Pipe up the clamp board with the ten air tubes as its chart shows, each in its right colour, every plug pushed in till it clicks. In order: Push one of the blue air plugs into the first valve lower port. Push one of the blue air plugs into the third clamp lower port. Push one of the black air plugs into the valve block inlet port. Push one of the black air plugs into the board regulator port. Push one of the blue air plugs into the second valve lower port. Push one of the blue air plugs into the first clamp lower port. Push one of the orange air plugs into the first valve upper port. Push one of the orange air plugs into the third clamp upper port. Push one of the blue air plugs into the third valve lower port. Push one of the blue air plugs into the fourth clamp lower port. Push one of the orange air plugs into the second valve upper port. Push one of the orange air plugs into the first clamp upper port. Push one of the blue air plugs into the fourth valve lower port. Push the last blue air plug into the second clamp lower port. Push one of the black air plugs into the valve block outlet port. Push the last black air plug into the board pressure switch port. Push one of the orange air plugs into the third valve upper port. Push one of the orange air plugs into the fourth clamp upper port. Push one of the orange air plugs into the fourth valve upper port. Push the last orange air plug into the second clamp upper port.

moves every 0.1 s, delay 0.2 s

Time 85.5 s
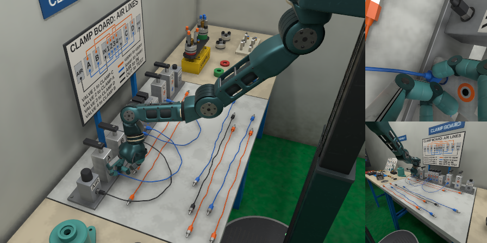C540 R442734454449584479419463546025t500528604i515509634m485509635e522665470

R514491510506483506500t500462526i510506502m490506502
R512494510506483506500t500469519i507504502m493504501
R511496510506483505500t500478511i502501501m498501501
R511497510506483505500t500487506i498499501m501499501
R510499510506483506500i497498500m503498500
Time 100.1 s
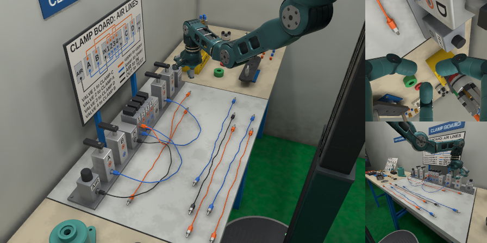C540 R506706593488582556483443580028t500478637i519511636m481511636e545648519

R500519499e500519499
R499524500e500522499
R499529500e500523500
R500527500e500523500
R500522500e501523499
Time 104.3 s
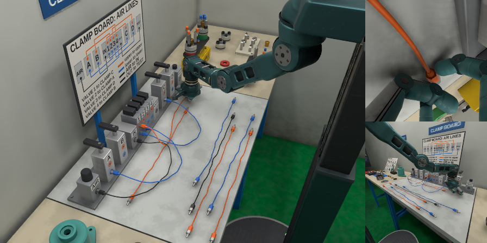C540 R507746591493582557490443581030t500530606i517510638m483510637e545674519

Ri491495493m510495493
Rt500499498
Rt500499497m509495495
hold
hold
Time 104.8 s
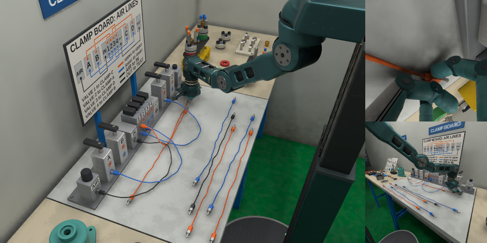C540 R507746591493582557490443581024t500529606i514508636m486508636e545674519

hold
R500498500
R500491500e500492500
R500482500e500483500
R500476500e500479499
R501474499e501480499
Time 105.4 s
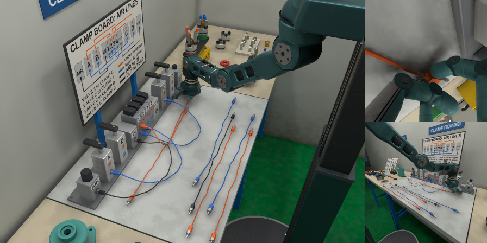C540 R507744592493582557490443581024t500529604i514508636m486508636e545673519

R500475500e501479499
R500480500e500479500
R500489500e499479501
hold
hold
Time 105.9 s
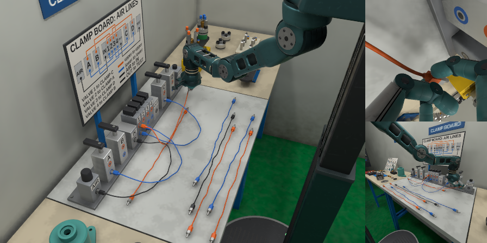C540 R507732591493582557490443581024t500529604i514508636m486508636e545662519

hold
hold
hold
R499500499500497500500
R498500497500493500500
R496498493500488499500
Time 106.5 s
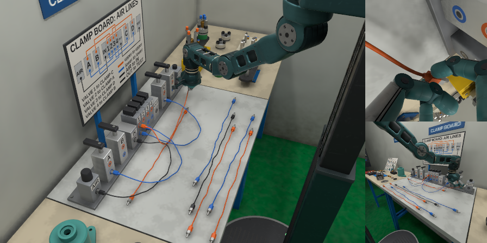C540 R507731592493582557490442581024t500529604i514508636m486508636e545659519

R494496489499484498500
R492493486499482498500
R492493484499482498500
R491492482499482497500
R491492480499482497500
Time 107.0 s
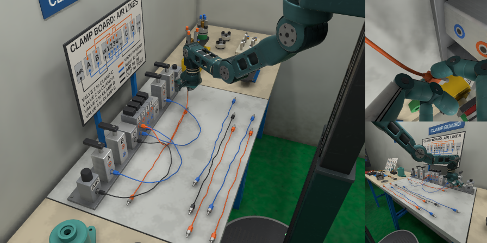C540 R505730587482583553471444577024t500529604i514508636m486508636e546663516

R490491480499482497500
R489492479499482497500
R489492480499482497500
R490494481498482497500
R489494482498482497500
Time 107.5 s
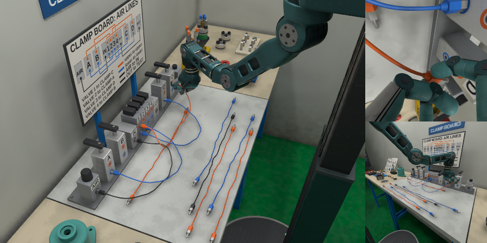C540 R499725577470585544444447564024t500529604i514508636m486508636e546667510

R490496483499483497500
R490498484498483497500
R491500486498483497500
R493502490498486497500
R495505493498489497500
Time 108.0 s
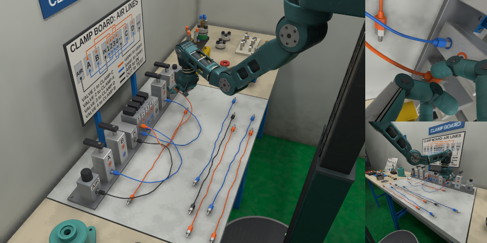C540 R494723567462588530424452543024t500529604i514508636m486508636e544668507

R497506497498494497500
R498507498
R499505499
hold
hold
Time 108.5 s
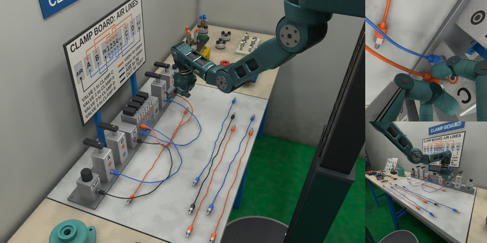C540 R491726563462590520415458532024t500529604i514508636m486508636e542666508

hold
R499499501499497499500
R498499502499495498500
R498499502499494498500
R498500501499494498500
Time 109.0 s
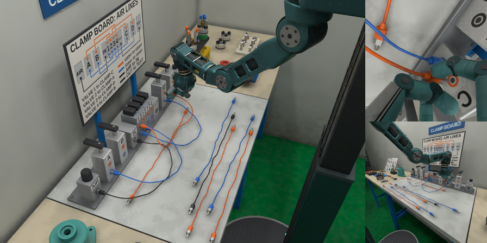C540 R491726563463591519414459530024t500529604i514508636m486508636e541666508

R496499502499496499500
R494499502
R493499502
R492499503
R492500503
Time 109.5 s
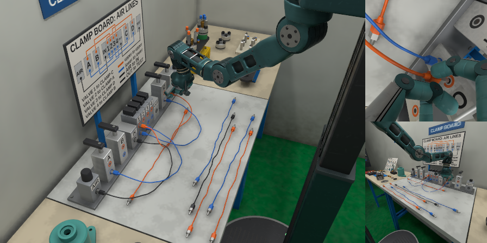C540 R489726564464592515411461524024t500529604i514508636m486508636e539662511

R490499504
R489499504
R488499505
R487498505
R486497505t500500501
